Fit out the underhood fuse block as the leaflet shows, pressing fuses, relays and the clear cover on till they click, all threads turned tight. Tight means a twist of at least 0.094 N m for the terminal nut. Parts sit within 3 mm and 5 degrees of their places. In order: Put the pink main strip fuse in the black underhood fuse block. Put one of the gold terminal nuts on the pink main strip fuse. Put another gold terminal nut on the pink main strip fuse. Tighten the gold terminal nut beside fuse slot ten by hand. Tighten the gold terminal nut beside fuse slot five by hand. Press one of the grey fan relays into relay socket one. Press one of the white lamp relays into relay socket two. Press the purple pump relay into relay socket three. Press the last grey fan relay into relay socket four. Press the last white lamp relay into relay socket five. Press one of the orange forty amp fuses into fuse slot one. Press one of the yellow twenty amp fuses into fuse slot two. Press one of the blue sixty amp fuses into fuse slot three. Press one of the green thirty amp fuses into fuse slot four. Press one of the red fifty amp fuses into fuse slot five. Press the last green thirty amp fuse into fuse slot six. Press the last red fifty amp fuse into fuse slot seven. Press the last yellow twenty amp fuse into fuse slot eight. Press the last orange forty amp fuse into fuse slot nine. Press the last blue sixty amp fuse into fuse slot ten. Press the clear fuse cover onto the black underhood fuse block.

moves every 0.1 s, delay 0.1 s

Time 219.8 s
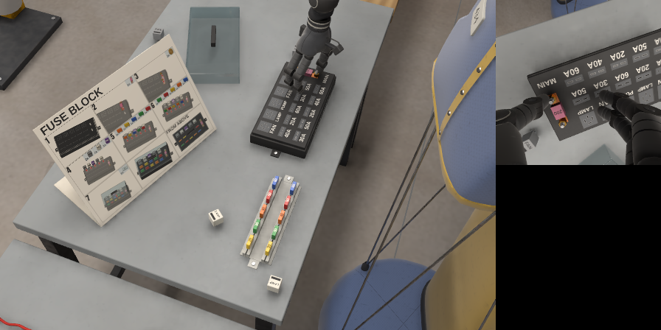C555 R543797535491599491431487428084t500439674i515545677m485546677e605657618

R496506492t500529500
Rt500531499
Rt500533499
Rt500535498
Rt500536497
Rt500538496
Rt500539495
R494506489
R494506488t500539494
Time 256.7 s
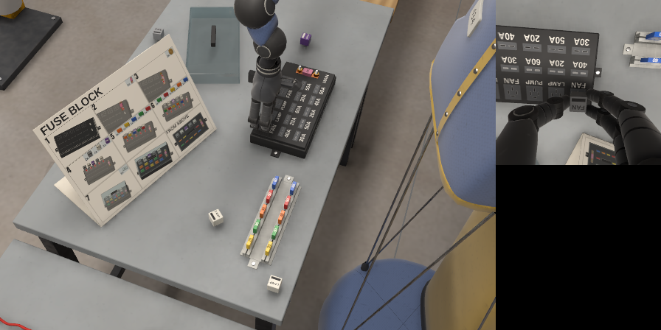C555 R513794495499600499465499406023t500476677i515522678m485522678e544674592

R501498499500501501500
hold
R501499499500500500500
hold
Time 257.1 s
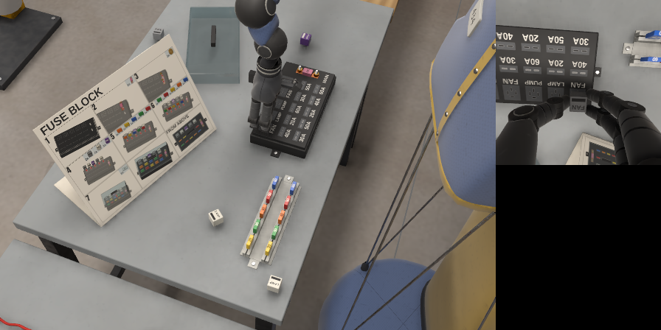C555 R513794495498600499464498407023t500476677i515522678m485522678e544674592

Ri500494498
Rt500511496i500491497m500491497
Rt500512496
Ri500490497m500490497
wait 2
R500499499
R499499500501501500500
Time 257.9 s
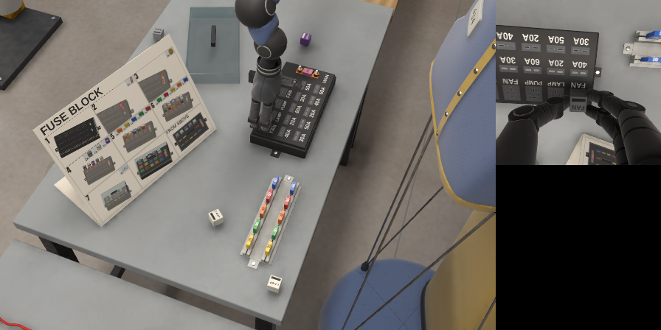C555 R513794495498600499464498407023t500476677i515522678m485522678e545674592

hold
R501500499
R501502499
R501504499
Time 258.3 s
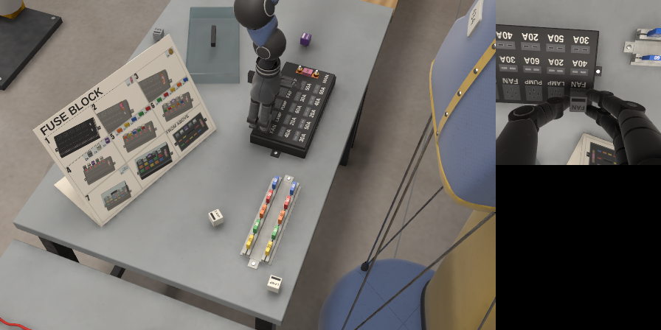C555 R513794495498600500463499407023t500476677i515522678m485522678e544674592

R501504499
R501503499
hold
hold
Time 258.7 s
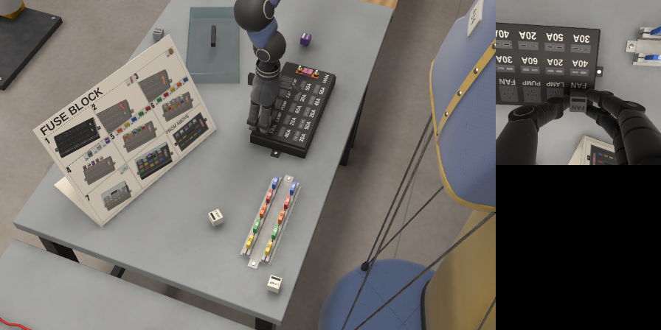C555 R513796495498600500463499407023t500476677i515522678m485522678e544676591

R501505499t500515495i500489496m500489497
R501509499t500521492i500484494m500484495
R501510499t500521491m500484494
R501510499i500484494m500483494
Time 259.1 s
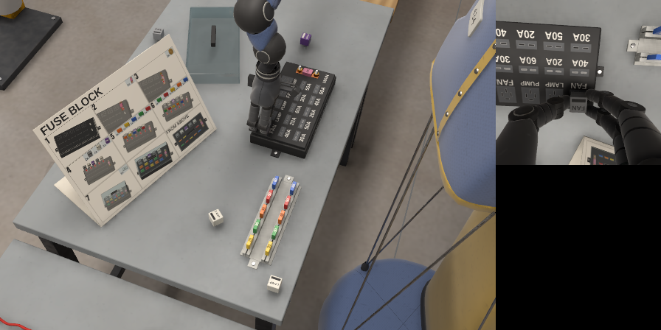C555 R512798495498600500463499407022t500477676i515521678m485521678e544676591

hold
hold
R501501499
R501496499
R502496499
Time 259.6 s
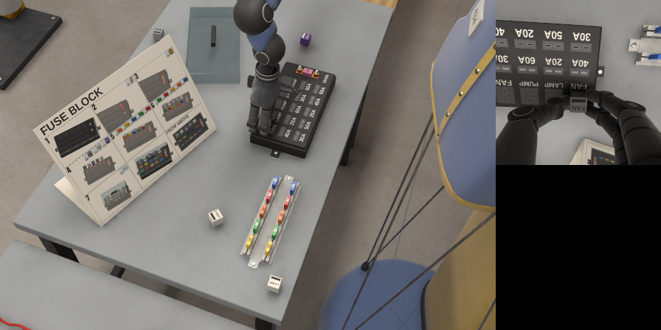C555 R512798495499600500463499407021t500477676i515521677m485521678e544677591

hold
hold
Rt500511496i500492497m500491497
R501498498t500501500i500499500m500499500
Rt500499500i500501500m500501500
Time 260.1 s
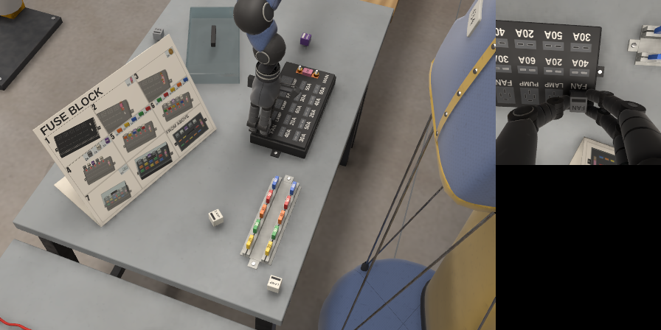C555 R512798495498600500463499407023t500476676i515522678m485522678e545677591

Rt500498500i500503500m500503500
Rt500497500i500504500m500504500
R501498499t500497500i500504500m500504500
R501495499
R501492499i500502500m500503500
